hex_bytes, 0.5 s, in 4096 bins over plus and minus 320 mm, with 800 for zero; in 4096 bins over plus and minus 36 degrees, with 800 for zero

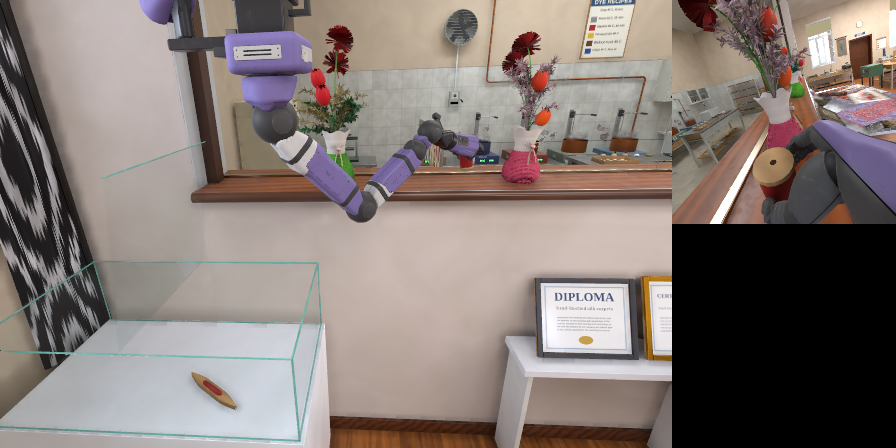R 467 238 1318, 31 57 76, 95 -12 -29, 42, tips 15 15 122, 24 72 123, 6 73 123, -8 29 65, -17 31 57. Base. Camera 1568, -1 36 93, 100 3 0

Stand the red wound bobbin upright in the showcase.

5FC7C35E06138407DBB44800800800800800800800800800800800800800800800800800800
